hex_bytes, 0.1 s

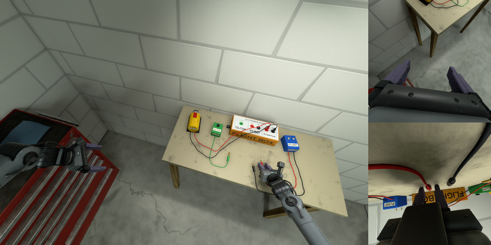R 444 900 312, 6 64 77, -100 0 7, 26. L -375 691 275, 48 82 29, 40 9 -91, 94. Base. Camera 921, 0 83 56, 100 0 0

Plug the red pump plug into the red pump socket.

800800800800800800B83800800800800800800000800800800
